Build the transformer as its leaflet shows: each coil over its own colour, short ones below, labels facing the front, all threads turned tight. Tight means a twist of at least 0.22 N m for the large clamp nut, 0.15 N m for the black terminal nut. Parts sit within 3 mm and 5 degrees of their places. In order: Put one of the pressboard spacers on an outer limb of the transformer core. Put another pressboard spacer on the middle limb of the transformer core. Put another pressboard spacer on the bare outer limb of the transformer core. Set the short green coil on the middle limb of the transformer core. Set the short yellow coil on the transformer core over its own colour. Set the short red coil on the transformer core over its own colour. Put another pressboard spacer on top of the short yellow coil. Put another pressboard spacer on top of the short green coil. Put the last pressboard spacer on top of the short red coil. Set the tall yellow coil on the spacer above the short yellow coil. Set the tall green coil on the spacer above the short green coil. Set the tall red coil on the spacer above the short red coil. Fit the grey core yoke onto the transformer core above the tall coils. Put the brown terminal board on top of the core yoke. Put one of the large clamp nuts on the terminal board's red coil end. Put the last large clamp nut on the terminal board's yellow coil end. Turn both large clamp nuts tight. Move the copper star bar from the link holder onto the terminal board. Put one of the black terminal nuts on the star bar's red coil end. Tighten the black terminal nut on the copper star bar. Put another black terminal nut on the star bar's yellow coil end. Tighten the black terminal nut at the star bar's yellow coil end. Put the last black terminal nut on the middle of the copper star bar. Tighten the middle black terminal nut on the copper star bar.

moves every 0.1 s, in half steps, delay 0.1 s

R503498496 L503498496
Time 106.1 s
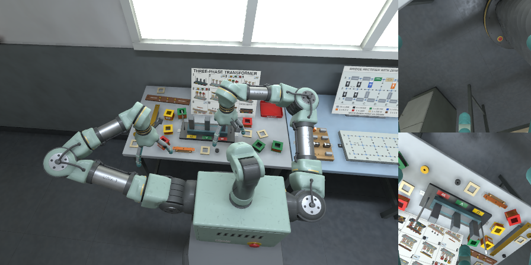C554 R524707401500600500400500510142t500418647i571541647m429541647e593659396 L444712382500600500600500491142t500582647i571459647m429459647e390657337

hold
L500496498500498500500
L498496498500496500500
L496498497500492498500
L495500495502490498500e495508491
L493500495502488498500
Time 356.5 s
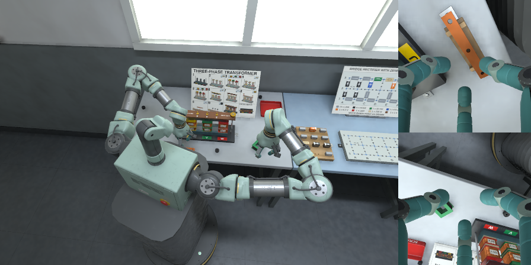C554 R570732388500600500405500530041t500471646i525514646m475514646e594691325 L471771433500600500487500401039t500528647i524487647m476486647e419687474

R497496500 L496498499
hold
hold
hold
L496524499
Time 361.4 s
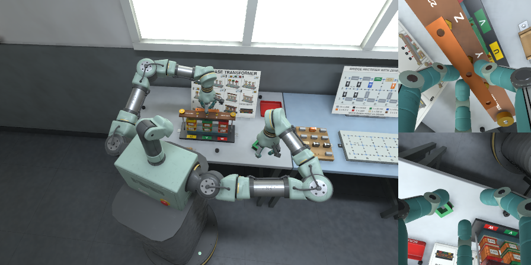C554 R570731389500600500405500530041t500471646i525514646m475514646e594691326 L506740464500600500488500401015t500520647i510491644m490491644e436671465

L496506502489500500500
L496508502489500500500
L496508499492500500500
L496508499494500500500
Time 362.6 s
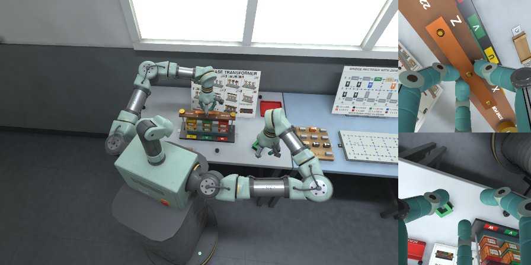C554 R570731389500600500405500530041t500471646i525514646m475514646e595691325 L506745464499599490488490401015t500520647i510491644m490491644e436677467

L499502499
L499506499
L497510500
L496510499
L496506499t500494497i500503499m499503499
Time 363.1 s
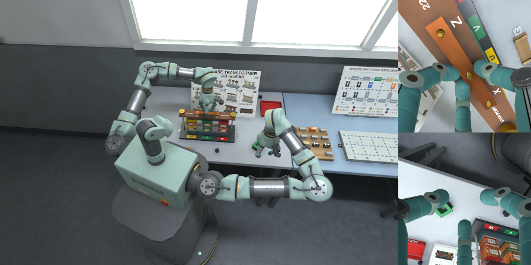C554 R570731389500600500405500530041t500471646i525514646m475514646e595691325 L506746464499599490488490401015t500520647i510491644m490491644e437678467

Lt500502499i508498502m492498502
Lt500507500i514495503m486495503
Lt500507500i515495503m485495503
Lt500506500i516494504m485494504
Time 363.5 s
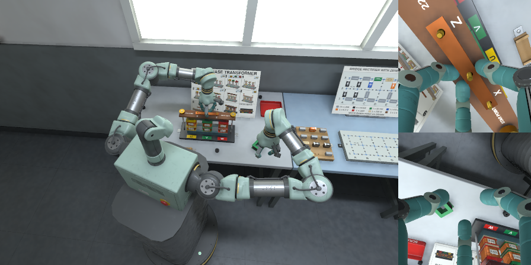C554 R570731388500600500405500530041t500471646i525514646m475514646e595691326 L506746464499600490488490401020t500524646i512490643m487490643e437678467

Lt500502500i514494503m486494503
Li513494503m488494503
Li512495503m488494503
Li510495503m490495503
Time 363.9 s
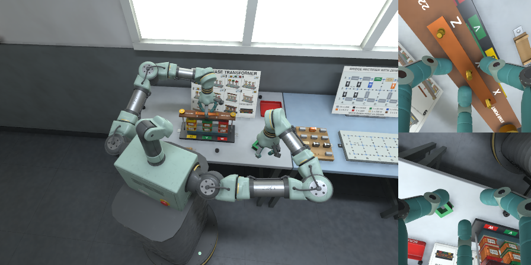C554 R570731388500600500405500530041t500471646i525514646m475514646e595691326 L506746464500600491488491401037t500528647i523487645m478487645e437678467

Li509495503m491495504
Lm491495504
Li508495504
Li507496503
Li506496503m492495504
Li506496503
R496498502500498500500 L496506502499498501500i505496503
R486506509500486500500 L497484500499494501500
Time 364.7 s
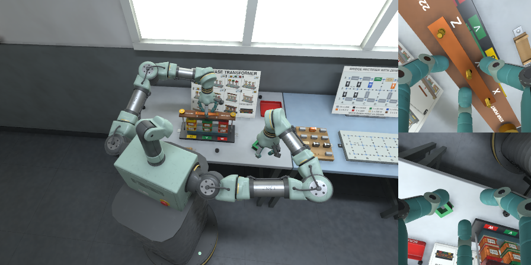C554 R570731388500600500405500530041t500471646i525514646m475514646e595691326 L506745464500600491488491401042t500528647i526486647m475486647e437677467

R474516519500472500500 L493460502499490501500t500501500i506496502m491495503
R456532532500450500500 L482442510499486501500i502498500m496497501
R440542540500434500500 L464440521501480501500i496502498m504502498
R429548546500422500500 L432460543501470501500i495503498m507503497
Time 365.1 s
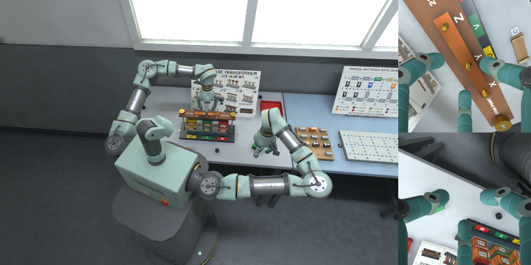C554 R566735392500600500401500514041t500471646i525514646m475514646e595690330 L506740465499600490493490401052t500529647i531482649m468482650e436674466

R428550550500420500500e500490582 L404484564503462503500i495503498m506503497
R428552553501418501500 L385506578502452504500
R428552553501418501500 L381518580503446506500
R429552552501418501500 L381524577503442506500
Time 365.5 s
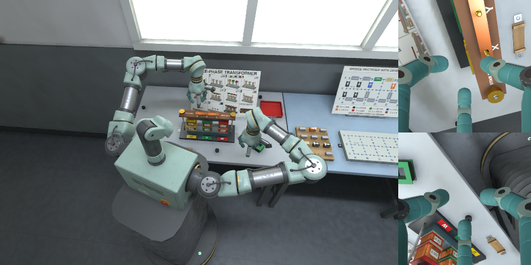C554 R553745401500600500407500464041t500471646i525514646m475514646e595689345 L491736476500600492516492402043t500529647i526485647m474485647e421671468

R431550550501418499500 L382528570504438504500
R431550550501418499500 L382530564504436504500
R429552552501418501500 L379530559504436504500
R429552552501418501500 L377530558504434504500
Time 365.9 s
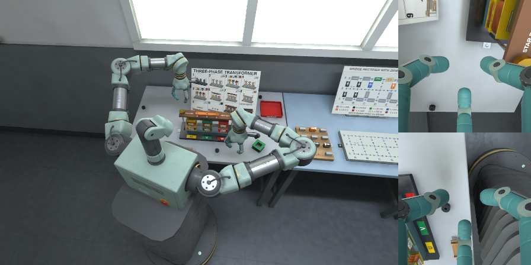C554 R540755411501600500439500421041t500471646i525514646m475514646e592690364 L469741490500600493553494416042t500529647i525485647m474485646e402675471

R429550552501420501500 L376530553504434504500
R431548550500420500500 L376532550504434504500
R435548549500424500500e453514588 L376532548504436504500
R446540540503436500500e455508571 L373534545503438503500
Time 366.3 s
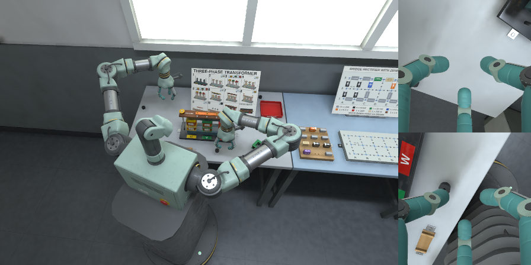C554 R527765421500600500487500401041t500471646i525514646m475514646e584693382 L446747501500600496584498445042t500529647i525485647m474485646e384680469

R460528528503452500500e468508549 L371536544504440501500
R478514515501474501500 L373538542504442501500
L374542541504446501500
R499500499501498501500 L377554541503452503500
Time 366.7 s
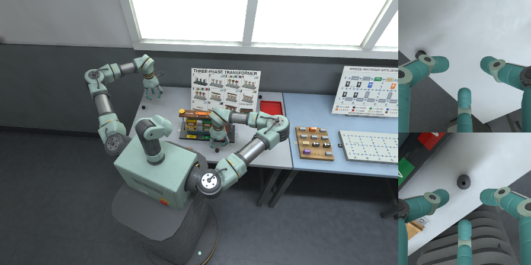C554 R519771428500600500521500402041t500471646i525514646m475514646e578695393 L422755510501600498598499482042t500529647i525485647m474485646e368686465

L385562537503458503500
L412566530503468503500
L445560517503480500500
R503496497 L475538506503490500500
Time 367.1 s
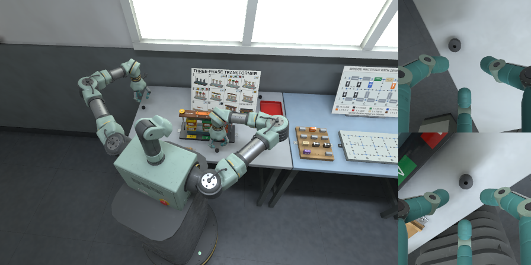C554 R519771428500600500522500402041t500471646i525514646m475514646e578695393 L400766517500600499599500510042t500529647i525485647m474485646e359694461

hold
hold
hold
hold
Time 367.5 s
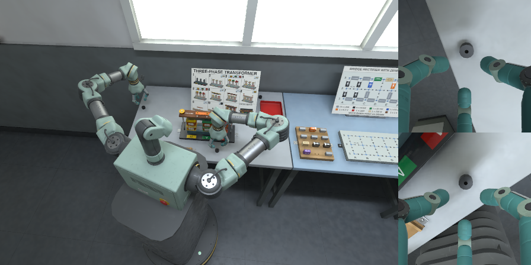C554 R519771428500600500522500402041t500471646i525514646m475514646e578695393 L397771518500600500599500515042t500529647i525485647m474485646e357697461

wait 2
R503500497 L503496497
L506494497
R503500497
hold
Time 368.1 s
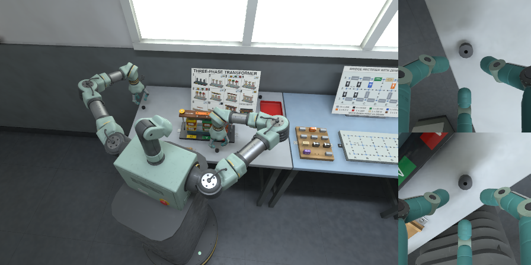C554 R519771428500600500522500402041t500471646i525514646m475514646e578695393 L397771518500600500599500515042t500529647i525485647m474485646e358697461

hold
hold
R503524497
R503552497
R503576497
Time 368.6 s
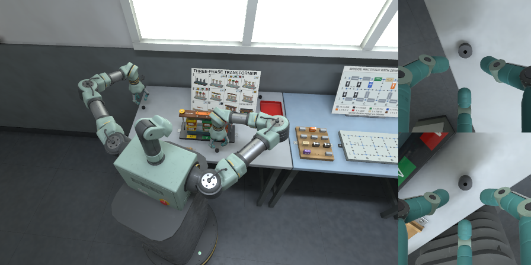C554 R519772428500600500522500402041t500471646i525514646m475514646e578696393 L398771518500600500599500515042t500529647i525485647m474485646e358697461

R503580497
R501566496
R500544497t500503500i497498500m503498500
R500522497t500511500i490495500m510494500
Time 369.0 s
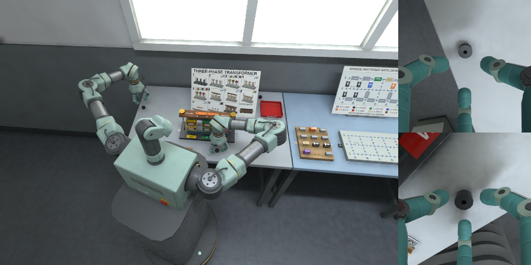C554 R520787428500600500522500402041t500471646i525514646m475514646e578706394 L398771519500600500599500515042t500529647i525485647m474485646e358697461

Rt500511500i490495500m510494500
Rt500511500i490494500m510494500
Rt500503499i496497498m504497498
Rt500506497i492495495m509495495
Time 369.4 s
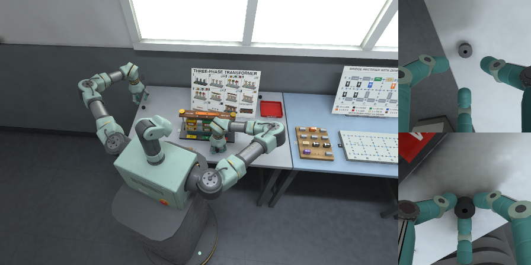C554 R520790428500600500522500402021t500482647i517510647m484509647e578708395 L398771518500600500599500515042t500529647i525485647m474485646e358697461

Rt500510494i486492492m514492491
Rt500511495m514492492
hold
hold
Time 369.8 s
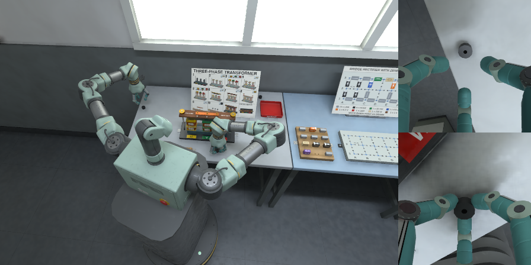C554 R520790428500600500522500402018t500483646i515509645m485509646e578708395 L398771518500600500599500515042t500529647i525485647m474485646e358697461

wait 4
R500476497
R500452497
R500416497
R500392497500498500500
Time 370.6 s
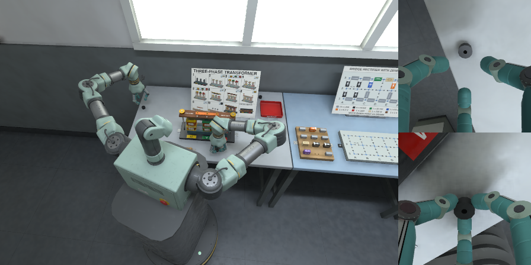C554 R520786428500600500522501402018t500483646i515509646m485509646e578705394 L398771518500600500599500515042t500529647i525485647m474485646e358697461

R500372500500486500500
R499368501500468500500
R500380503500444500500
R500396503499426499500
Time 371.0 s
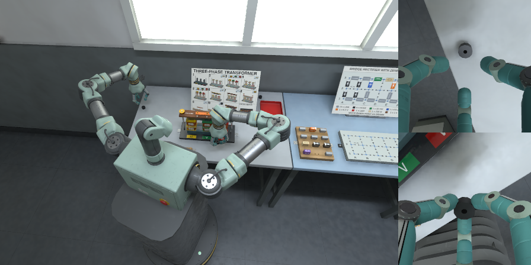C554 R519764428500600501530501405018t500483646i515509646m485508646e578691391 L398771518500600500599500515042t500529647i525485647m474485646e358697461

R499412504499412499500
R497422506500408500500
R496430510500406500500
R496436516500404500500
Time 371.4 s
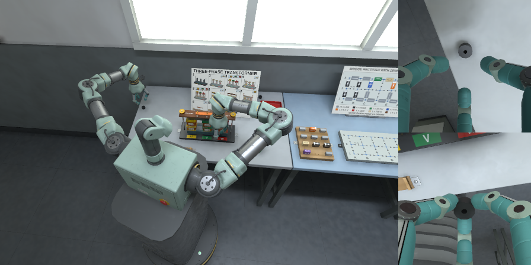C554 R519747429500600501574500432018t500483646i515509646m485508646e576677388 L398771518500600500599500515042t500529647i525485647m474485646e358697461

R497448530500404500500
R496460543500404500500
R499472554499406499500
R500480561500404500500
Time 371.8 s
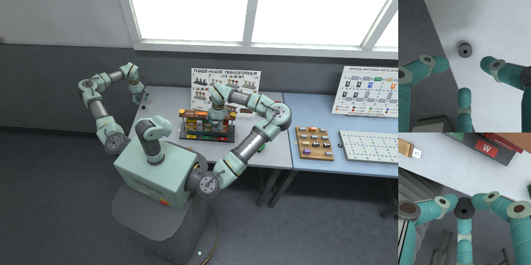C554 R518737435500600500599500487018t500483646i515509646m485508646e572670389 L398771518500600500599500515042t500529647i525485647m474485646e358697461

R505488565500404500500
R505492568501406499500
R506498572501408499500 L501496496
R507504575501414499500t500510495i487494494m513492493
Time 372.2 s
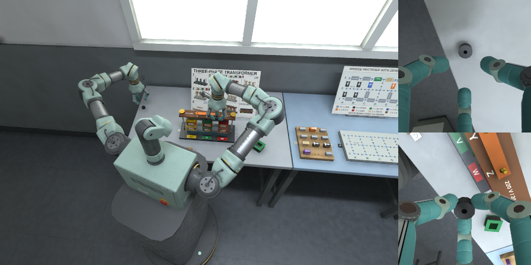C554 R518735447500600499589500546018t500483646i515509646m485508646e565668395 L398771518500600500599500515042t500529647i525485647m474485646e358697461

R506516563501430501500
R506524547501450501500
R504520523501472501500
R502508507501488499500
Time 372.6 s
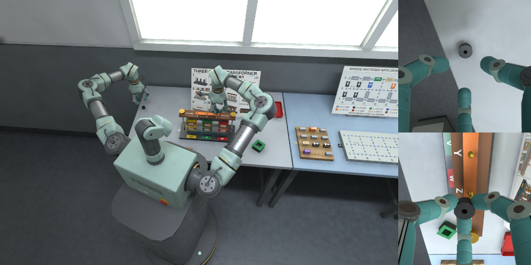C554 R519737460500600499558501581018t500483646i515509646m485508646e560671402 L398771518500600500599500515042t500529647i525485647m474485646e358697461

hold
hold
hold
R501502499502500504500
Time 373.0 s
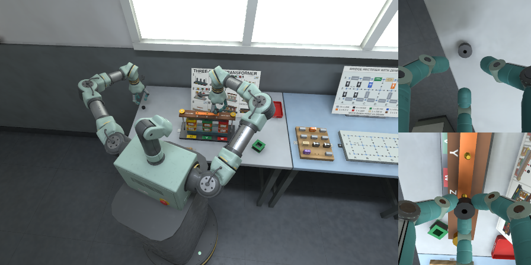C554 R519739461500600500554500584018t500483646i515509646m485508646e559672403 L398771518500600500599500515042t500529647i525485647m474485646e358697461

R503508497500500506500
R503508497
R501506496
R500504497
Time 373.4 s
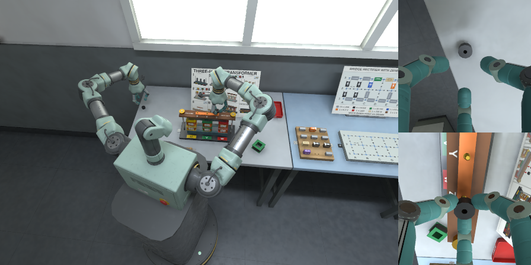C554 R520740461498600500554501584018t500483646i515509646m485508646e560673403 L398771518500600500599500515042t500529647i525485647m474485646e358697461

R500506497
R500506497
R500504497
R501502496
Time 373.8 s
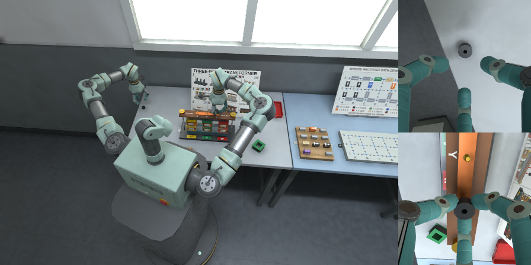C554 R520741461498600500554501584018t500483646i515509646m485508646e560674403 L398771518500600500599500515042t500529647i525485647m474485646e358697461

hold
hold
hold
R500500497t500511495i486493493m514491492
R500502497
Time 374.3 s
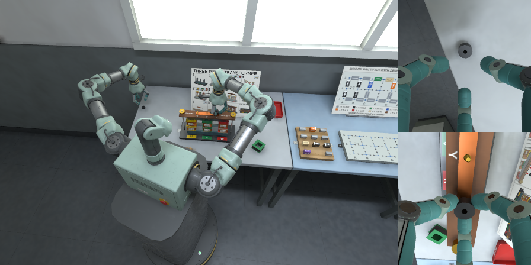C554 R520742461498600500554501584018t500483646i515509646m485508646e561674403 L398771518500600500599500515042t500529647i525485647m474485646e358697461

R500504497
R500504497501508501500
R501504496501548501500
R501500496501594501500
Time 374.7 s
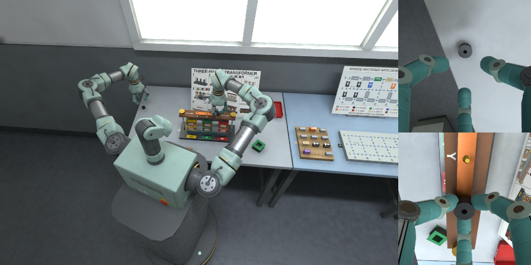C554 R520743461498600500557501582018t500483646i515509646m484508646e561675403 L398771518500600500599500515042t500529647i525485647m474485646e358697461

R500498497500624500500
R501498499499634501500
R500498497499636501500
R500498497501636501500
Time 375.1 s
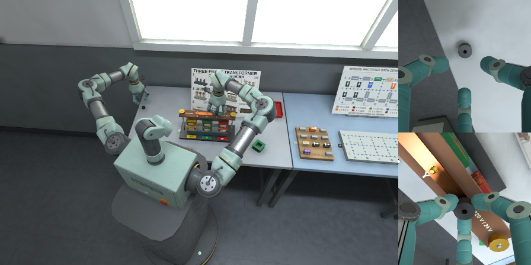C554 R520743461498600501598502519018t500483646i515509646m485508646e562676403 L398771518500600500599500515042t500529647i525485647m474485646e358697461

R500498497501636501500
R501498496501636501500
R501498496500636500500
R500500497500636500500
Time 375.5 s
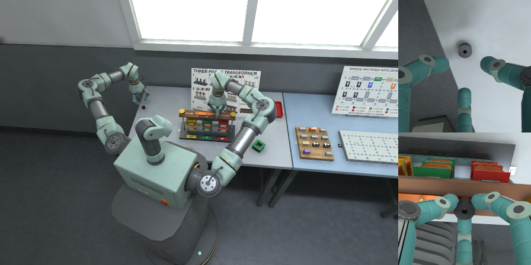C554 R520743461500600503577502437018t500483646i515509646m485509646e562677403 L398771518500600500599500515042t500529647i525485647m474485646e358697461

R500500497500636500500
R500498497501636501500
R500498497501636501500
R500498497500636503500
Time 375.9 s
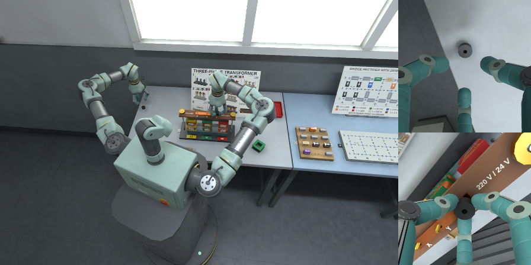C554 R520743461502600502501502400018t500483646i515509646m485509646e562678404 L398771518500600500599500515042t500529647i525485647m474485646e358697461

R500498497499634501500
R500500497500634500500
R500500497500636500500
R500498497500636500500
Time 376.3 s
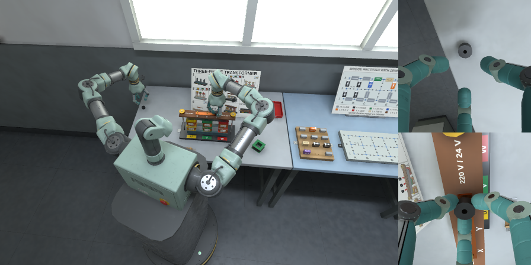C554 R520743461502600500424502434018t500483646i515509646m485509646e562681405 L398771518500600500599500515042t500529647i525485647m474485646e358697461

R500498497501636501500
R500500497500636500500e499514507
R500498497501636501500
R500498497499636501500t500508496i489494494m511493494
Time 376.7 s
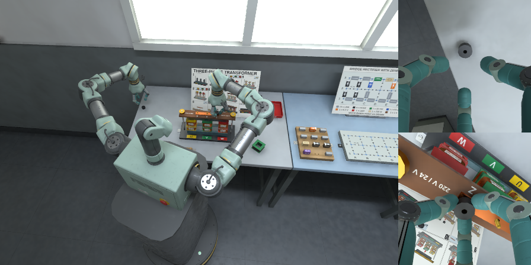C554 R520743461502600499401502516018t500483646i515509646m485509646e562683406 L398771518500600500599500515042t500529647i525485647m474485646e358697461

R501500499500636503500t500503499i496498499m504498499
R501500499499628501500t500499500i501500500m499500500
R501498496500588500500t500498500i502501500m498501500
R501500496t500497500i502502500m497502500
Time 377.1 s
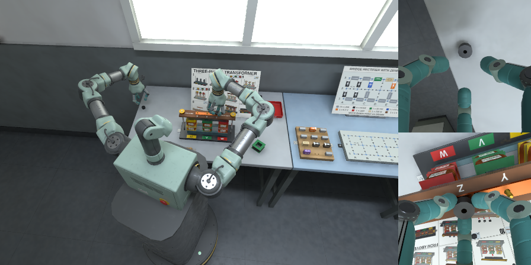C554 R520743461499600498446501584021t500481646i517509646m484509646e563687406 L398771518500600500599500515042t500529647i525485647m474485646e358697461

Ri502502500
hold
Rt500499500m499500500
Rt500499500i501501500m498501500
Rt500498500i501501500
R500496497501474501500i501501500
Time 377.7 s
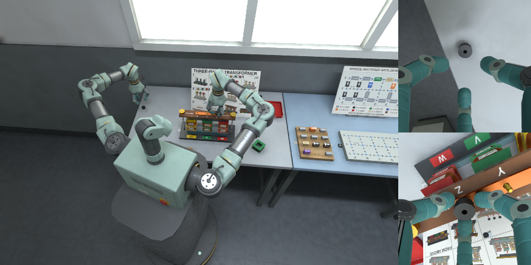C554 R520744461499600498454501589027t500478646i519511646m481511646e563688406 L398771518500600500599500515042t500529647i525485647m474485646e358697461

R499496499501428501500
R499496499501388501500
R500498497501368501500
R501498496501364501500
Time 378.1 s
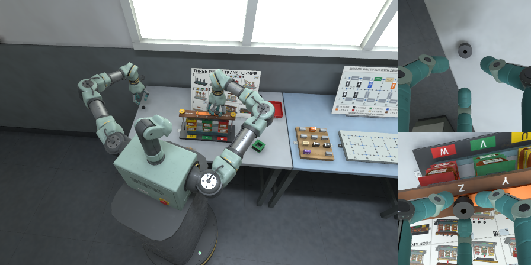C554 R519743461499600498424501566030t500477646i520512646m480512646e563686406 L398771518500600500599500515042t500529647i525485647m474485646e358697461

R501498496501364501500
R501496496501364501500
R501496496501364501500
R500496494501364501500
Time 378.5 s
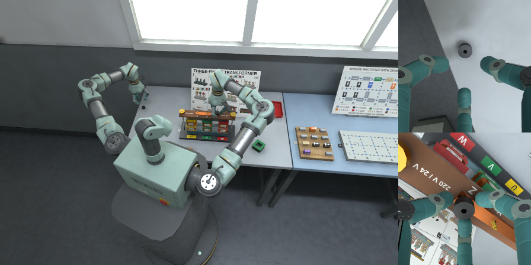C554 R519744461500600499401499484030t500477646i520512646m480512646e562682405 L398771518500600500599500515042t500529647i525485647m474485646e358697461

R501498496501364501500
R501498496501364501500
R503498497501364501500
R501498496501364501500
